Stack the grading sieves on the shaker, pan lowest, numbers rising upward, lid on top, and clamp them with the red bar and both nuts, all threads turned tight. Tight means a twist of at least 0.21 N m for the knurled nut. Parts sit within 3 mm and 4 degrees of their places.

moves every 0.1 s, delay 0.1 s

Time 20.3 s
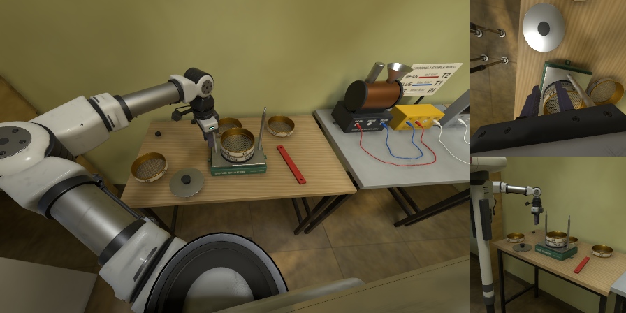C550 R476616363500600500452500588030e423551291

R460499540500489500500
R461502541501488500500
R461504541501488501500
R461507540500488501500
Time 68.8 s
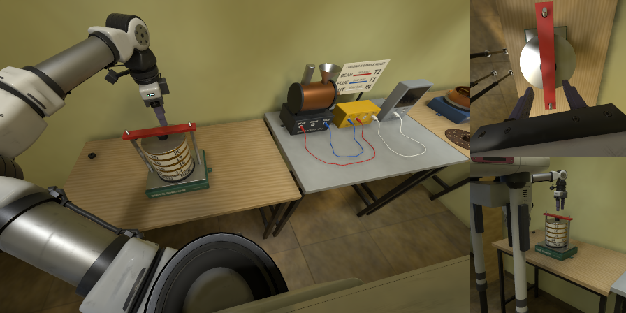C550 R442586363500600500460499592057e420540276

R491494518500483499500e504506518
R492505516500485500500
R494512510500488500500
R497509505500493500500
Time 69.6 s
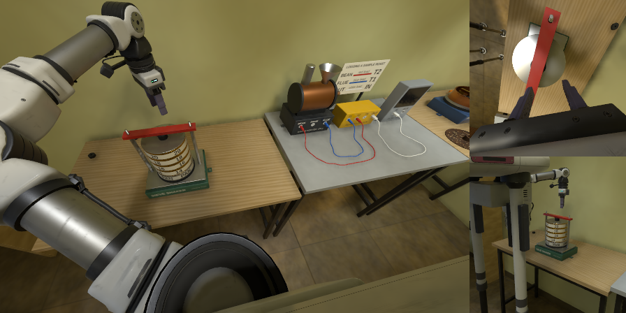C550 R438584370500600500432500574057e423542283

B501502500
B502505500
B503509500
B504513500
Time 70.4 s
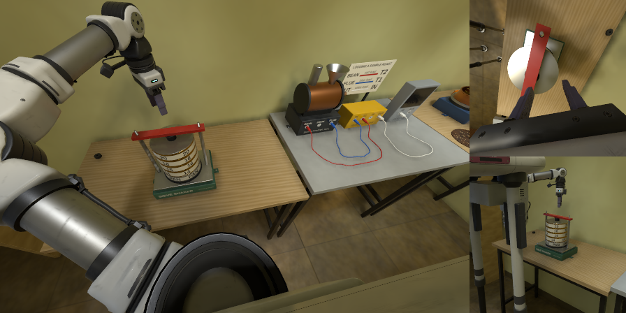C550 R438584370500600500433500574057e424542283

B510530500
B511533500
B512535500
B513538500
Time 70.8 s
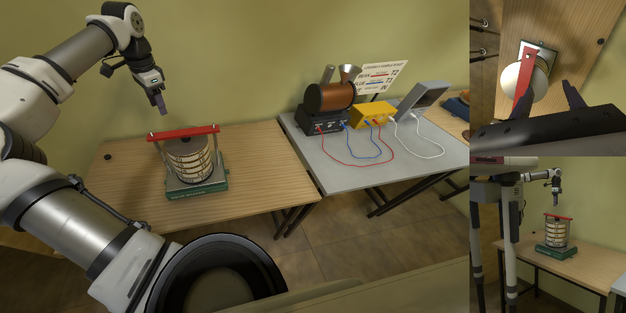C550 R438584370500600500432500574057e424542283

B513540500
B514541500
B514542500
B515544500
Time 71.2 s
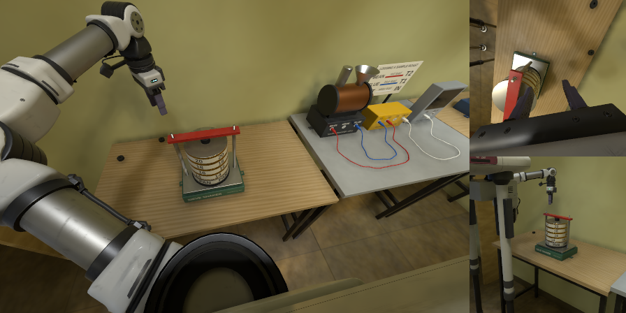C550 R438584370500600500432500574057e425542283

B515545500
B515545501
B515545501
B515545500
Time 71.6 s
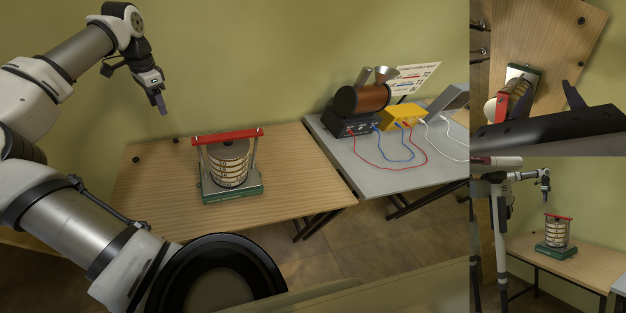C550 R438584370500600500432500574057e425542283

B515545500
B514544500
B514542500
B514541500
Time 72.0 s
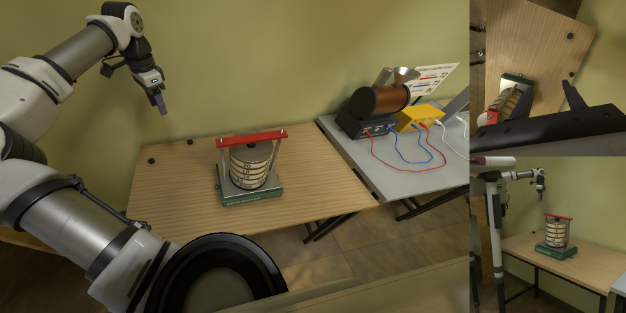C550 R438584370500600500433500574057e425542283

B513539500
B512537500
B512534500
B511532500
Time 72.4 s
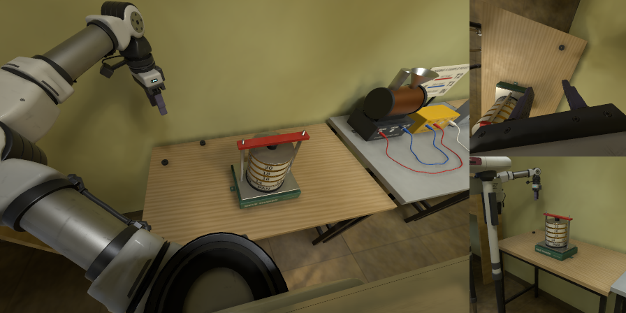C550 R438584370500600500433500574057e425542283

B510529500
B509526500
B508523500
B506519500
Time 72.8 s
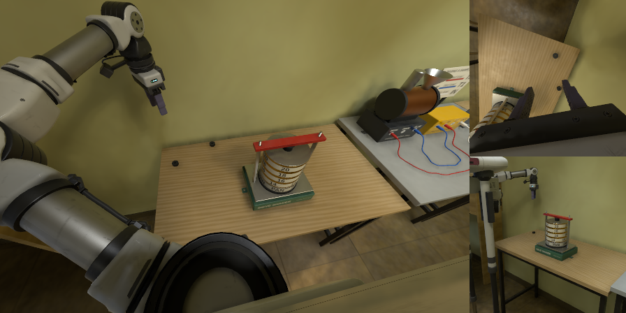C550 R438584370500600500432500574057e424542283

B505516500
B504512500
B503508500
B501504500
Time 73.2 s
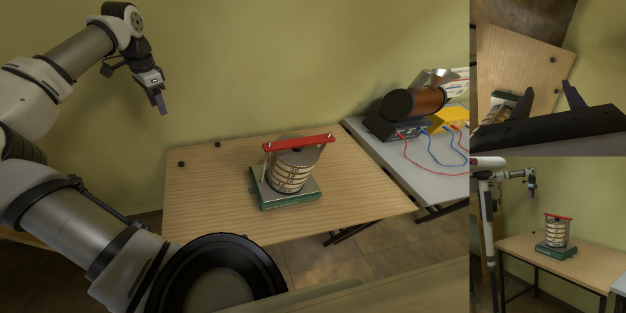C550 R438584370500600500433500574057e423542283

hold
hold
hold
hold
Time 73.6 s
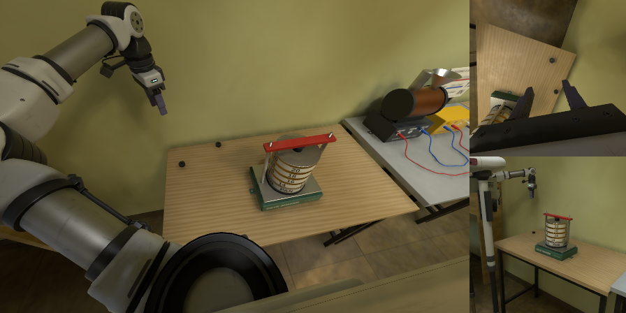C550 R438584370500600500433500574057e422542283

R497494506500499500500
R495489512500498500500
R493495517500496500500
R491506521500494500500
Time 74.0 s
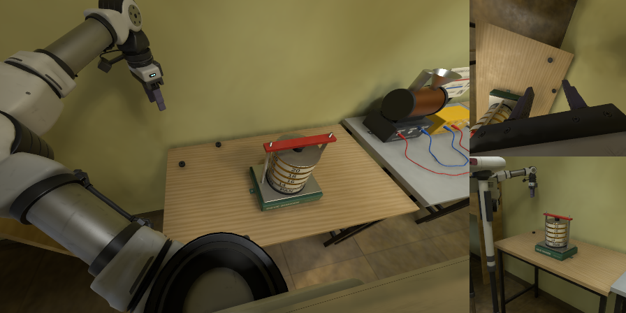C550 R436581373500600500431500572057e424541286

R490520522500492500500
R492534519500492500500
R495544513500492500500
R497550507501491500500
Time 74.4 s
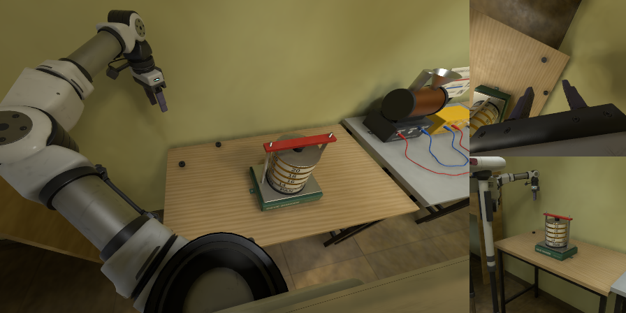C550 R432592382500600499423501564057e426546293

R499552502501491500500
R500552499500492500500
R501552498500492500500
R502552496500492500500
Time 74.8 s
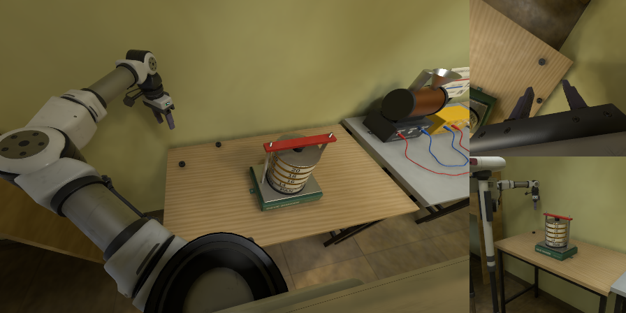C550 R432614383500600500416501554057e423555294

R503552494501492500500
R503552493501492500500
R504551492500491500500
R504551492500490500500
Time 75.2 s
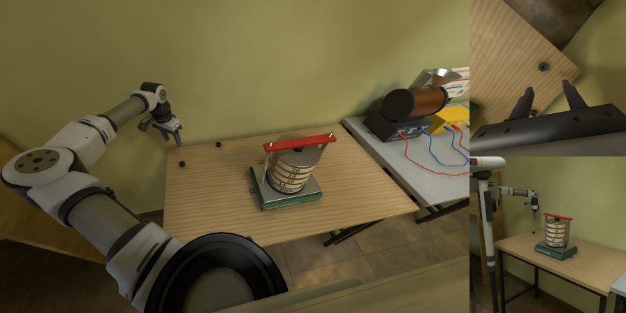C550 R433634380500600500410500544057e420565292

R503550494500490500500
R502548496500491500500
R501538498500494500500
R500526499
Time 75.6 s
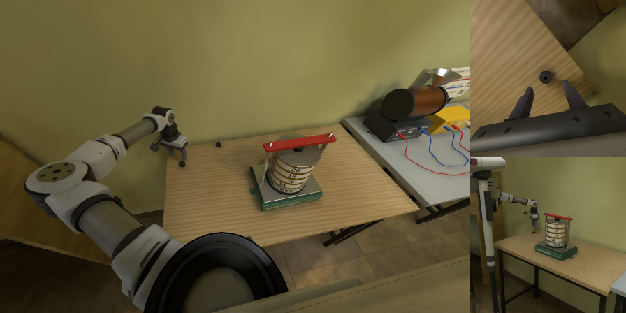C550 R435657378500600500405500530057e419575292

R500512500
hold
R500500500
hold
R500501500
R501507498
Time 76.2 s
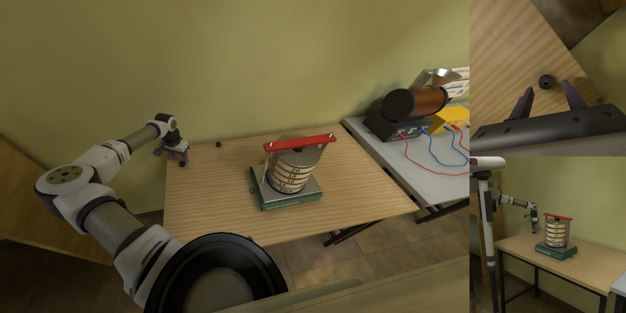C550 R434662377500600500404500529057e419579293

R501515497
R501517497
R501514499
R501507500500501500500
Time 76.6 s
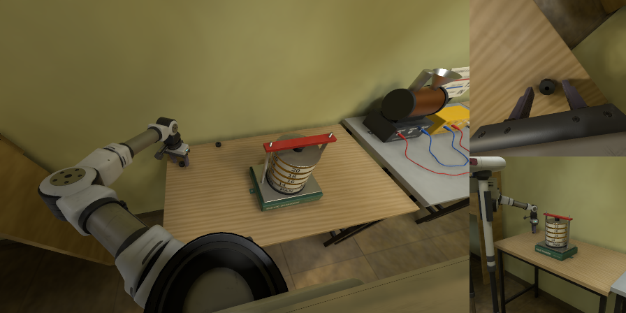C550 R435667377500600500404500529057e419581293

R500502500
hold
R499500500500500500460
R500500500500500500460
R500500500500500500460
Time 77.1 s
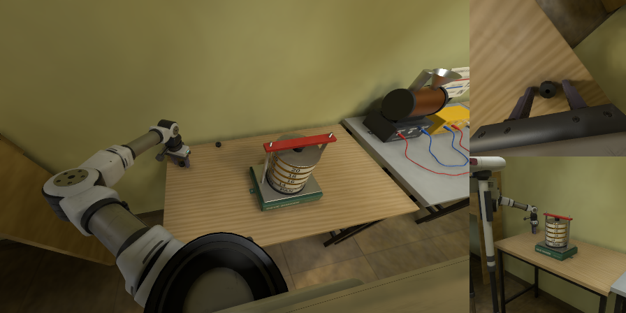C550 R435669377500600500405500530057e419582293

hold
R500500500500500500460
R500500500500500500469
hold
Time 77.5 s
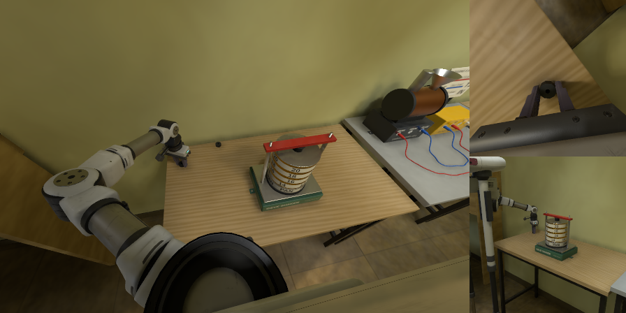C550 R435669377500600500405500530031e419582293

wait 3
R501492500500499500500
R504483499500497500500
R514474494500493500500
R525469490500488500500
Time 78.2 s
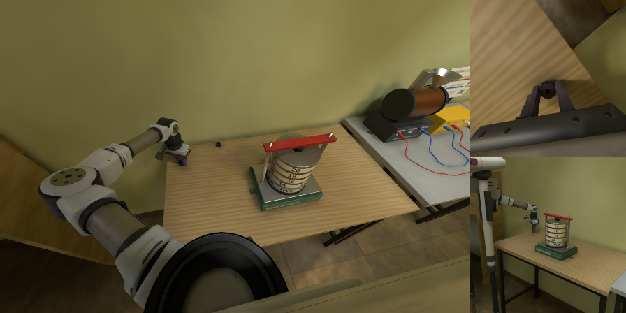C550 R436666376500600500404500528031e419580292

R533464488500483500500
R537463486500481499500
R538462486500481499500
R538463486499481499500
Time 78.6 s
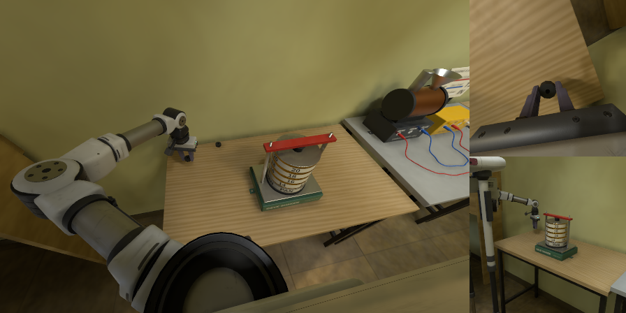C550 R448651372499600500400499506031e418570290

R538463486499481499500
R539463486500480499500
R538462485500480500500
R538462485499481500500
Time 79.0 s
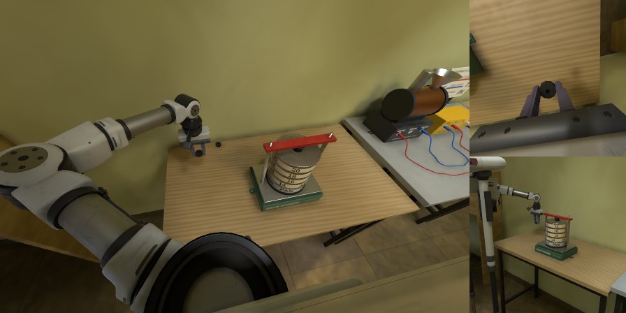C550 R463637367500600500402500481031e420559290

R538463486499481499500
R538463486499481499500e511479506
R538463486500481500500e509490508
R538463486500482500500e507501512
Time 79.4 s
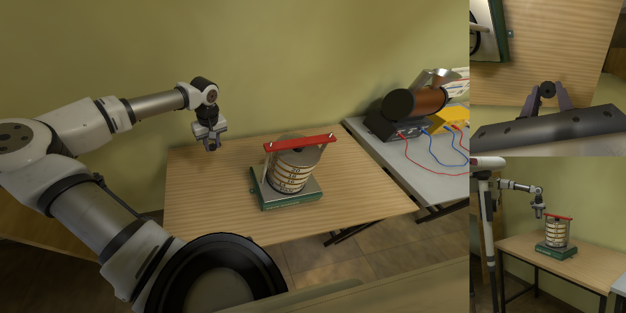C550 R481619360500600500413500451031e424548291

R538463486500482499500e509500514
R538463487500481499500e513495516
R539463486499481500500e515492517
R539463485499482500500e519486517
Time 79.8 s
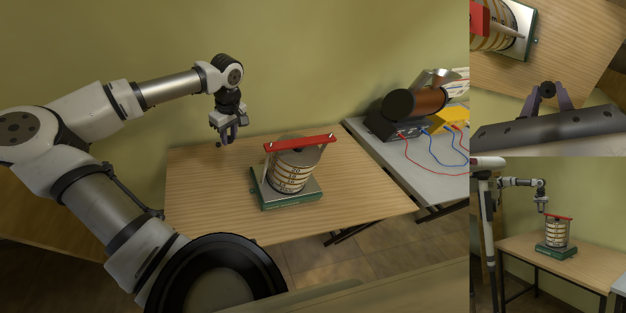C550 R498603354500600501429501429031e428547297

R539465485500482500500e521489519
R540468485500482500500e523487518
R542474485500482499500e525489519
R542481485499483499500e526493521
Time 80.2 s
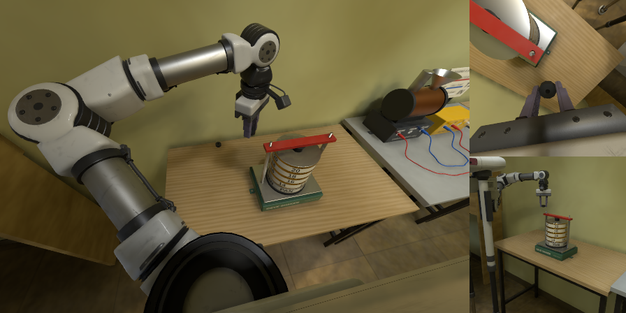C550 R515587347500600500450500413031e437542304

R537495487499485499500e523495518
R529508490500487500500e518494512
R518516493500492500500
R508517497
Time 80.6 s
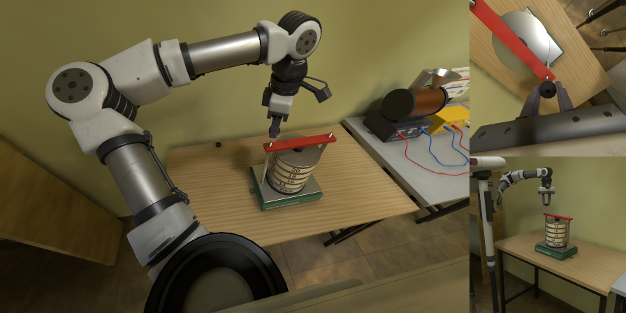C550 R530584342500600500471500404031e447539311

R502511499500499499500
R500504500
hold
hold
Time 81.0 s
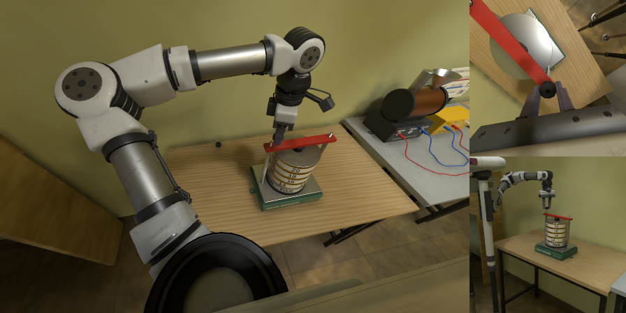C550 R532589341500600500474500403031e448539313

R495503503
R491506506
R491509506
R494509504
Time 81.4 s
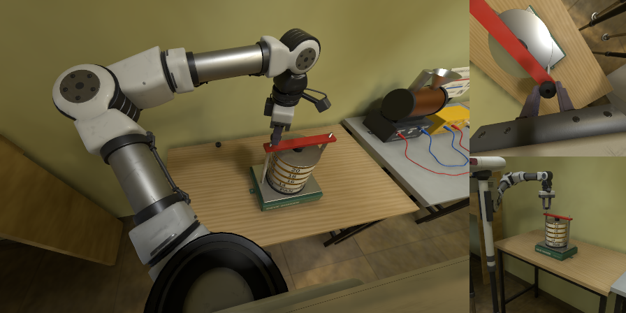C550 R531590342500600500474500403031e446540312

R497509502
R499507500
R499505500
hold
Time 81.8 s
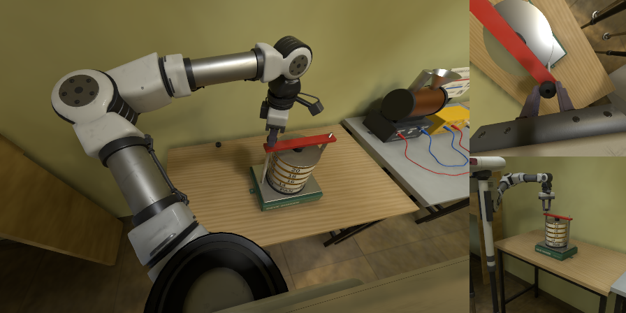C550 R529594343500600500474500403031e445542312

hold
hold
R500503500
R500505500
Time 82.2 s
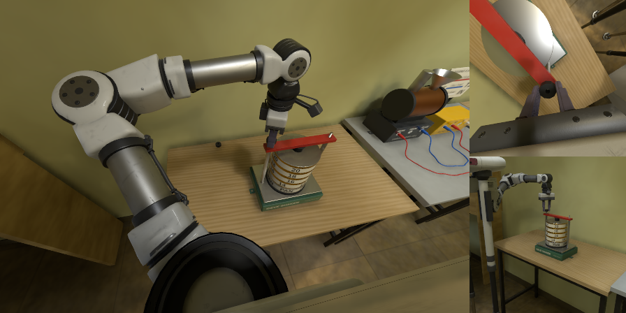C550 R529594343500600500474500403031e445542312

R500506500
R500505500500504500500
R500503500500525500500
R500501500501547500500e499521509
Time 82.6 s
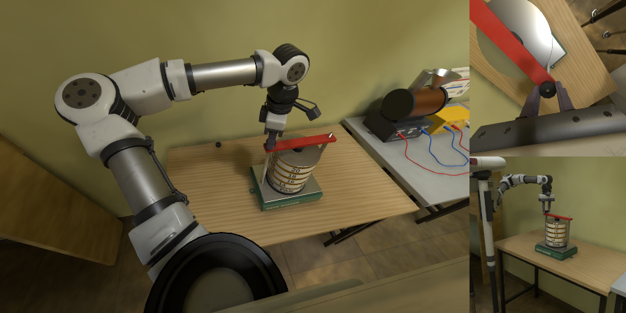C550 R529597343500600500468500405030e445543312

R500501500501559500500
R500501500501561500500
R500501500501561500500
R500501500501561500500e500509503
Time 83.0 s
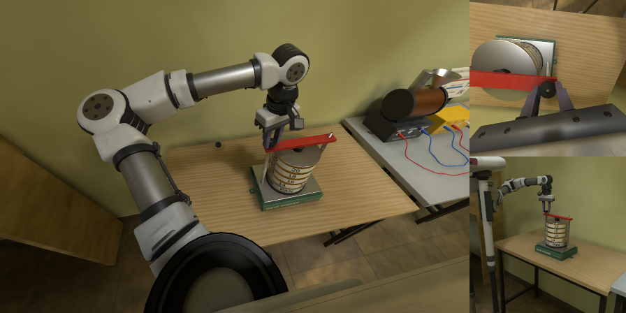C550 R529597343500600499408500460030e444552316

R500501500501562500500e500504501
R500501500501562500500e498498498
R500501500501561501500
R500501500501561501500e500500500
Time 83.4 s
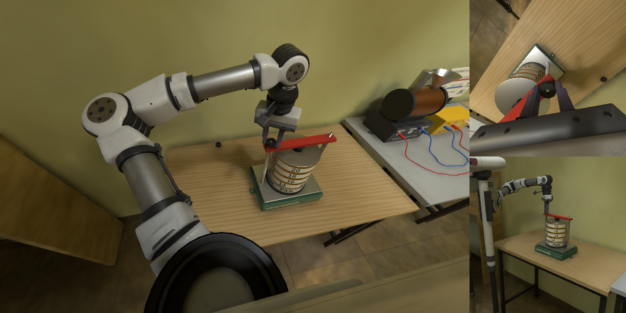C550 R529597343500600500412500548030e444554317

R500501500501561501500e500502501
R499501500501561501500e499496498
R499501500501561501500
R499501500501561501500e500497499
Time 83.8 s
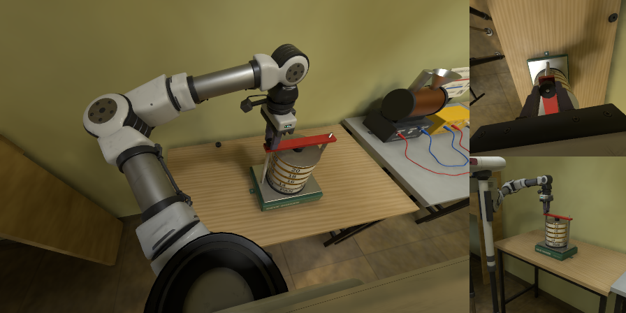C550 R529597343500600499482501598030e444555317

R500501501501561501500e500499500
R500501501501561500500e500495498
R500501501501561500500
R500501501501561500500e499501500
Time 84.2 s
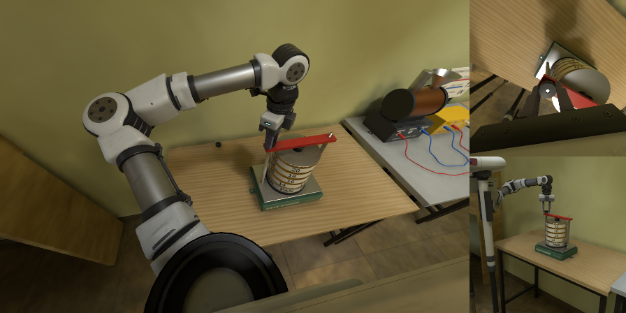C550 R529597343500600499566501575030e445554317

R500501501501561500500e498500499
R500501501501560500500e499497498
R500501501501560500500e498501499
R500501501501561500500e499499499
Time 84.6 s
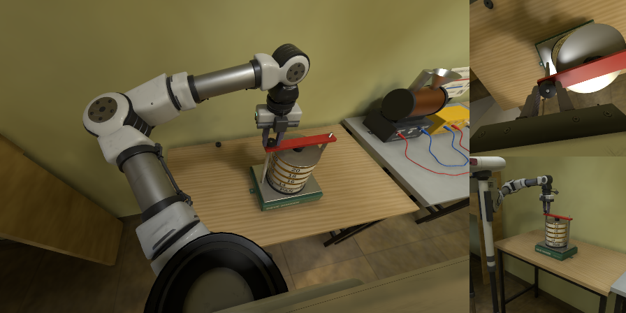C550 R529597343500600499600500507030e445554317

R500501501501561500500e499501500
R500501501501557500500
R500501501501536500500
R500501501501514500500
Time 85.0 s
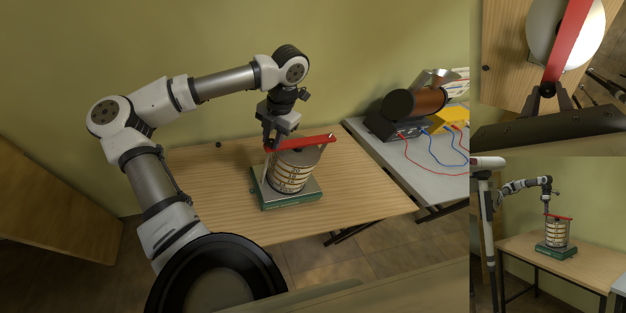C550 R529597343500600499569500428030e445556318

hold
hold
R500501501501499500510
hold
hold
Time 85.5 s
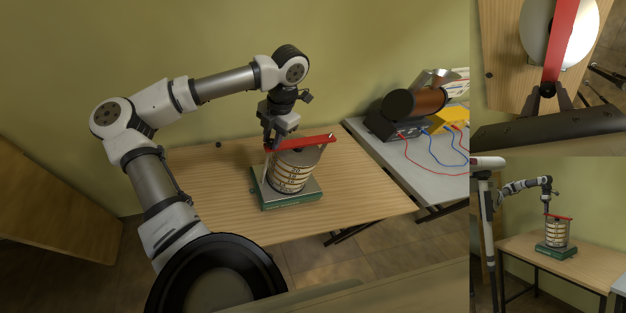C550 R529597343500600499560500420030e445558318

hold
R500500500500496500500
R500500500500475500500
R500500500500453500500
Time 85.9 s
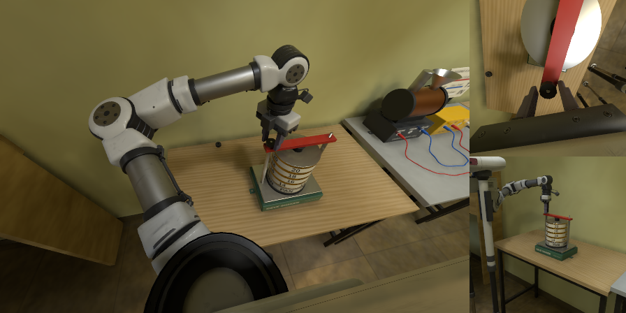C550 R529597343500600500565500424040e445557318

R500500499500442499500e499476490
R500500500500440499500
R500499500500439499500
R500499500500439499500e500491496
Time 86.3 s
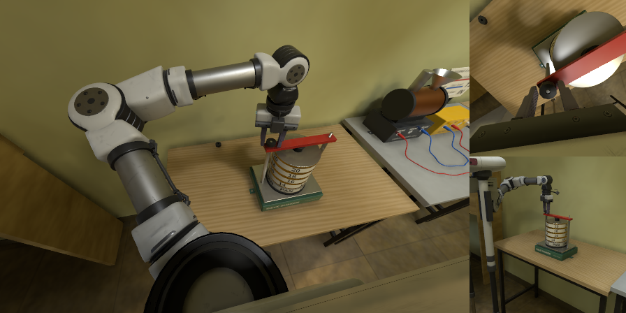C550 R529597343500600500600500498040e444549315

R500500500499440500500e500496498
R500501500499440499500e500501500
R500500500500439500500e500502501
R500500500500439500500e500501501
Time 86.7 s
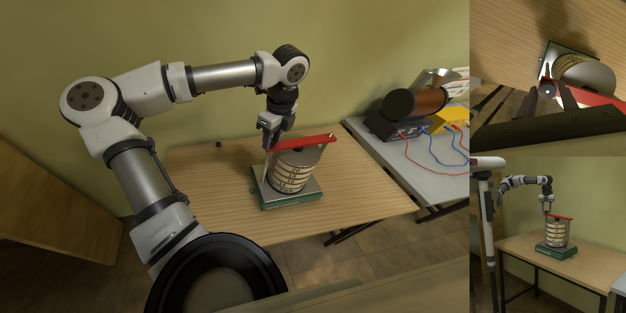C550 R529597343500600500564500577040e444545313

R500500500500440499500e501499500
R500500500500440499500e499499499
R500500500500440499500e500503501
R500500500500439500500e500500500
